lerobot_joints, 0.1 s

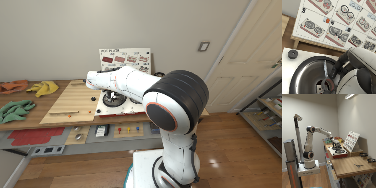R joints -43 11 105 -57 67 75, 540 309 72, -2 7 -100, 87 -50 -6, 19, tips 24 39 154, 25 94 156, 9 64 92, -14 60 82, -31 59 74. Torso joints 432. Base. Head -5 45. Camera 22 151 621, 70 -6 -71, -9 -100 0
{"j1.pos": -43.2, "j2.pos": 11.1, "j3.pos": 104.5, "j4.pos": -56.6, "j5.pos": 67.3, "j6.pos": 74.8, "grip.pos": 14, "thumb_x.pos": 24.2, "thumb_y.pos": 38.8, "thumb_z.pos": 154.3, "index_x.pos": 24.6, "index_y.pos": 93.6, "index_z.pos": 156.3, "middle_x.pos": 9.0, "middle_y.pos": 63.6, "middle_z.pos": 91.6, "ring_x.pos": -14.5, "ring_y.pos": 59.5, "ring_z.pos": 82.0, "little_x.pos": -30.7, "little_y.pos": 58.8, "little_z.pos": 74.0, "t1.pos": 432.4, "forward.pos": 0.0, "left.pos": 0.0, "turn_left.pos": 0.0, "pan.pos": -5.0, "tilt.pos": 45.1}

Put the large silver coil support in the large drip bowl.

{"j1.pos": -42.8, "j2.pos": 11.1, "j3.pos": 105.0, "j4.pos": -56.2, "j5.pos": 66.2, "j6.pos": 75.2, "grip.pos": 2, "thumb_x.pos": 24.6, "thumb_y.pos": 42.2, "thumb_z.pos": 153.2, "index_x.pos": 25.2, "index_y.pos": 89.9, "index_z.pos": 155.1, "middle_x.pos": 9.0, "middle_y.pos": 63.7, "middle_z.pos": 91.6, "ring_x.pos": -14.7, "ring_y.pos": 59.9, "ring_z.pos": 82.0, "little_x.pos": -30.1, "little_y.pos": 58.8, "little_z.pos": 73.8, "t1.pos": 432.4, "forward.pos": 0.1, "left.pos": -0.1, "turn_left.pos": 0.0, "pan.pos": -5.0, "tilt.pos": 44.9}
